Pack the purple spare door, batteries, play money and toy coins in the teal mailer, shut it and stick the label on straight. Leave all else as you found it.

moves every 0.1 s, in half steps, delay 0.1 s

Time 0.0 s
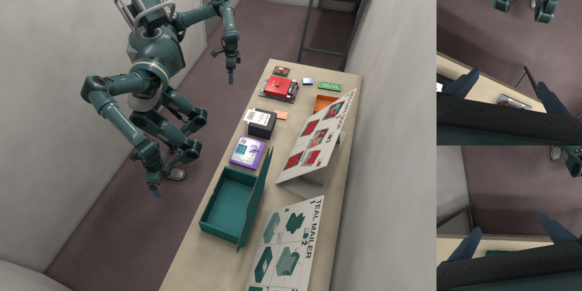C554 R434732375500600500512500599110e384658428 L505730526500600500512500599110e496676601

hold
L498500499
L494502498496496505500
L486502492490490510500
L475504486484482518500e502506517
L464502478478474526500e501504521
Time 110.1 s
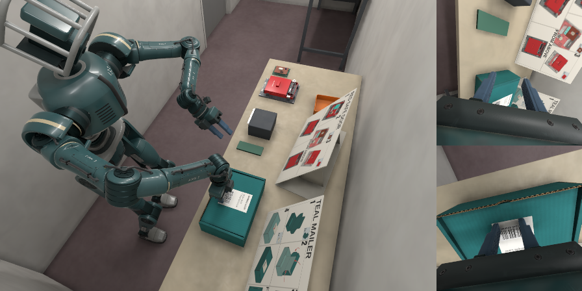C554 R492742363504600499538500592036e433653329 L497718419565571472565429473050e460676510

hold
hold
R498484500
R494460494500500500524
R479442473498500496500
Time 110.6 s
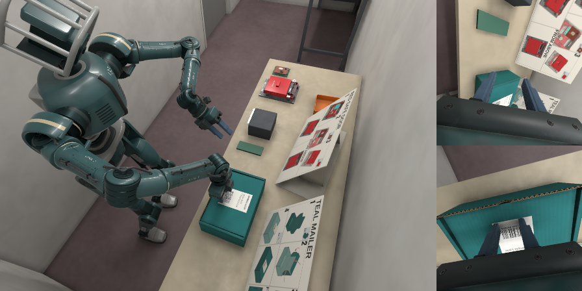C554 R492740363503600499538500592037e432653329 L497718419565571472565429473050e460676510

R456442448496500492500
R441452428496500490500
R435464418496500490500e415484419 L500500500
R435470416496500490500
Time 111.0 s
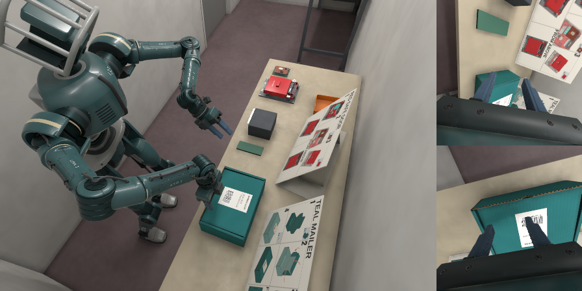C554 R483729352509600496538500592060e422645318 L497718419565571472565429473050e460676510

R435470416496500490500
R433470418496500490500e392516434
R433470418496500490500
R439474422496500492500
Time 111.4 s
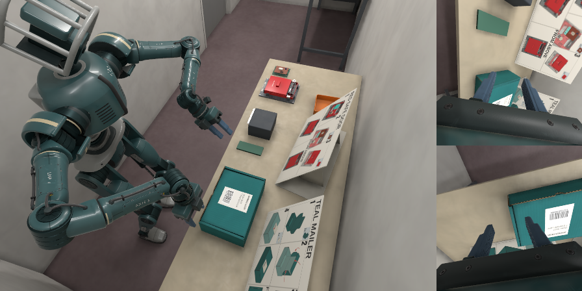C554 R469722334517598493538500593060e401645302 L497718419565571472565429473050e460676510

R448476434496500494500
R460482449496500494500
R473488467
R487494482
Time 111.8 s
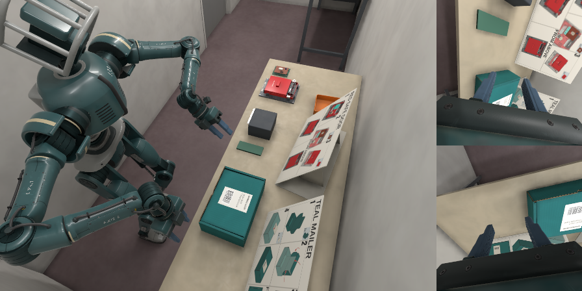C554 R459718322522597491538500593060e381650295 L497718419565571472565429473050e460676510

R496498494
hold
hold
hold
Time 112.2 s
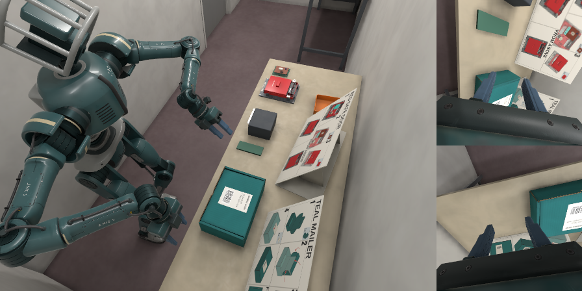C554 R458717320522597491538500593060e378651295 L497718419565571472565429473050e460676510

hold
hold
hold
hold
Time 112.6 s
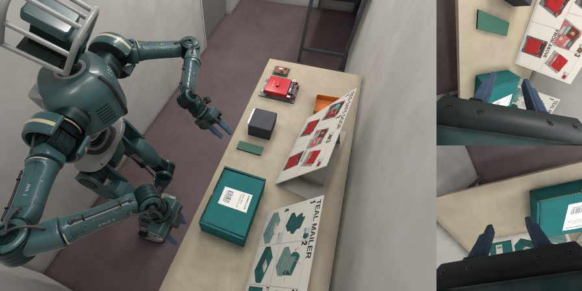C554 R458717320522597491538500593060e378651295 L497718419565571472565429473050e460676510

hold
hold
hold
hold
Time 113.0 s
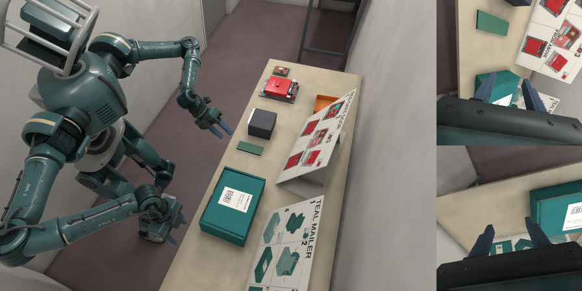C554 R458717320522597491538500593060e378651295 L497718419565571472565429473050e460676510

done
